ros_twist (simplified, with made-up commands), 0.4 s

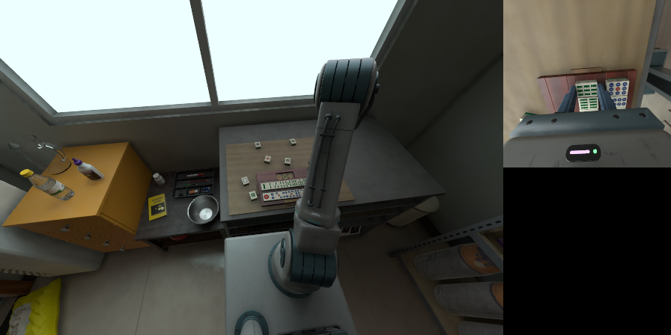R 416 -206 40, 0 1 -100, -100 -3 0, 39. Base. Camera -2 142 736, 61 -7 -79, -11 -99 0

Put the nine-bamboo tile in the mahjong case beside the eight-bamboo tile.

twist: {linear: {x: 0.000, y: 0.000, z: 0.000}, angular: {x: 0.00, y: 0.00, z: 0.00}}
gripper: {position: 0.054}
cmd_vel: {linear: {x: 0.000, y: 0.000}, angular: {z: 0.000}}
